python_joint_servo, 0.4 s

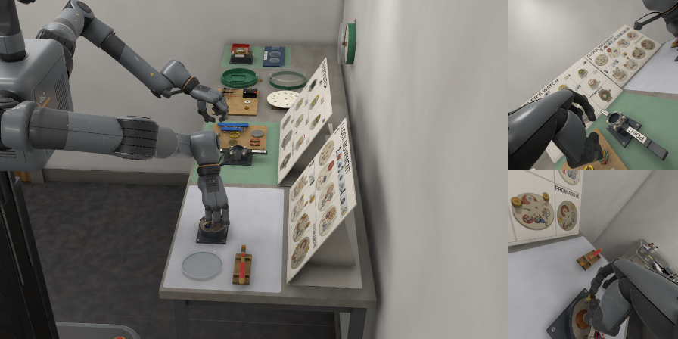R joints 86 17 -106 84 77 -92 164, 535 -12 50, 0 0 -100, 25 -97 0, 1, tips 17 33 107, 25 56 110, 6 45 63, -13 42 57. L joints -31 90 -10 108 37 10 37, 490 450 114, 35 -13 -93, -87 31 -37, 9, tips 17 -28 107, 26 -64 109, 6 -43 74, -13 -40 66. Torso joints 761. Base. Camera 685 -1330 1092, -3 84 -55, 100 5 1
right.servo_j([1.493, 0.292, -1.852, 1.467, 1.350, -1.600, 2.860])
right.gripper.move(0.001)
right.move_thumb(0.017, 0.033, 0.107)
right.move_index(0.025, 0.056, 0.110)
right.move_middle(0.006, 0.045, 0.063)
right.move_ring(-0.013, 0.042, 0.057)
left.servo_j([-0.541, 1.577, -0.182, 1.883, 0.647, 0.170, 0.653])
left.gripper.move(0.009)
left.move_thumb(0.017, -0.028, 0.107)
left.move_index(0.026, -0.064, 0.109)
left.move_middle(0.006, -0.043, 0.074)
left.move_ring(-0.013, -0.040, 0.066)
torso.move(0.761)
base.move(0.000, 0.000, 0.000)

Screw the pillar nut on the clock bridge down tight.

right.servo_j([1.525, 0.362, -1.928, 1.623, 1.178, -1.488, 2.708])
right.gripper.move(0.004)
right.move_thumb(0.016, 0.031, 0.107)
right.move_index(0.025, 0.058, 0.109)
right.move_ring(-0.014, 0.041, 0.057)
left.servo_j([-0.541, 1.577, -0.181, 1.884, 0.646, 0.170, 0.653])
left.move_index(0.025, -0.064, 0.109)
left.move_middle(0.006, -0.044, 0.074)
